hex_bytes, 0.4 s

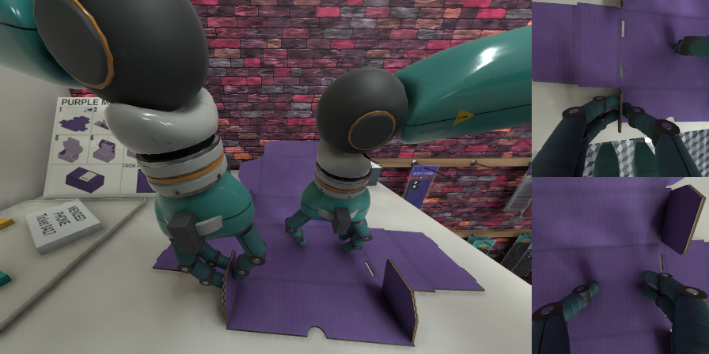R 103 228 251, 9 93 35, 99 -6 -10, 59, tips 0 -38 145, 12 39 147, -12 38 147. L -45 199 164, 11 98 19, 99 -9 -9, 0, tips 0 8 145, 12 -8 146, -12 -8 146. Base. Camera 250, 0 39 92, 100 0 0

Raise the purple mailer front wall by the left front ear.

80080080080080080076A8008008008008008008008008008277FD7F081275C7F4FFF8007E17EB8008197FC8008287ED800800800
